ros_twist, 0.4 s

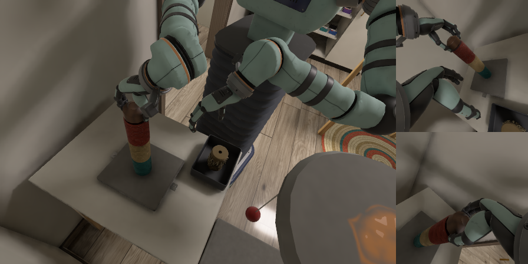R 574 -55 307, 0 0 -100, 15 -99 0, 46, tips 12 10 104, 18 69 105, 3 69 106. L 449 68 272, 0 0 -100, -92 40 0, 72, tips 13 4 104, 18 -81 105, 3 -81 105. Base. Camera 766 217 672, -54 -28 -79, -62 77 15

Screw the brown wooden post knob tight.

right_twist: {linear: {x: 0.001, y: -0.001, z: 0.001}, angular: {x: -0.02, y: -0.02, z: 0.92}}
right_gripper: {position: 0.054}
right_thumb: {thumb_x: 0.000, thumb_y: -0.013, thumb_z: 0.000}
right_index: {index_x: 0.000, index_y: 0.013, index_z: 0.000}
right_middle: {middle_x: -0.001, middle_y: 0.012, middle_z: 0.000}
left_twist: {linear: {x: 0.000, y: 0.001, z: 0.000}, angular: {x: 0.00, y: 0.00, z: 0.00}}
left_gripper: {position: 0.072}
left_thumb: {thumb_x: 0.000, thumb_y: 0.000, thumb_z: 0.000}
left_index: {index_x: 0.000, index_y: 0.000, index_z: 0.000}
left_middle: {middle_x: 0.000, middle_y: 0.000, middle_z: 0.000}
cmd_vel: {linear: {x: 0.000, y: 0.000}, angular: {z: 0.000}}
